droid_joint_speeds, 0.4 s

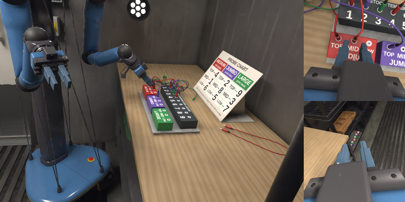R joints 17 0 143 0 -75 0, 524 -353 309, 89 -28 -37, -30 -95 0, 27. L joints -8 -17 132 -32 -88 46, 414 288 97, 46 47 -75, 71 -70 -1, 26. Torso joints 676. Base. Camera 1058 -730 581, -46 77 -44, 83 56 10

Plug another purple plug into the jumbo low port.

[0.00, 0.00, 0.00, 0.00, 0.00, 0.00, 0.71, -0.07, 0.19, 0.33, -0.08, -0.49, -0.24, 0.72, 0.000, 0.000, 0.000, 0.000]
